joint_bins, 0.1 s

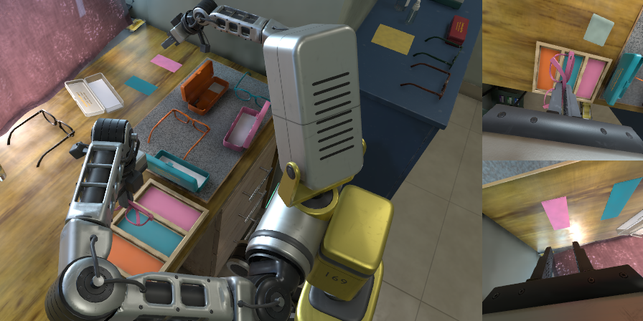R joints 102 53 -109 52 -80 47 1, 660 -492 99, 64 -5 -77, 7 100 -1, 38. L joints 125 34 -107 105 -61 87 -120, 400 121 171, 0 0 -100, -8 -100 0, 6. Torso joints 236. Base. Camera 33 500 961, 19 -59 -78, -90 -42 10

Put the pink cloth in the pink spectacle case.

124 128 128 128 128 124 129 89 128 128 128 128 128 128 128 0 128 128 128 128
